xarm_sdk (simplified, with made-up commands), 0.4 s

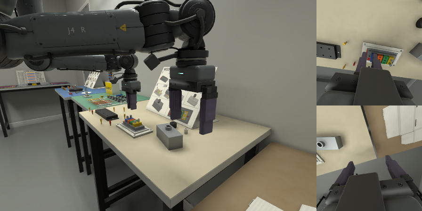R 268 -369 155, 0 0 -100, -14 -99 0, 94. L 348 57 91, 0 0 -100, 0 -100 0, 20. Base. Camera 2 -600 280, 59 77 -25, 79 -61 -2
right.set_servo_cartesian([268.2, -368.8, 154.7, -180.0, 0.1, -8.0])
right.set_gripper_position(850)
left.set_servo_cartesian([347.7, 57.1, 90.6, 179.9, -0.2, 0.2])
left.set_gripper_position(179)
base.move(0.0, 0.0, 0.0)

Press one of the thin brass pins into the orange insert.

right.set_servo_cartesian([268.3, -368.9, 154.7, -180.0, 0.1, -8.0])
left.set_servo_cartesian([358.9, 140.8, 79.0, 180.1, -0.2, 0.3])
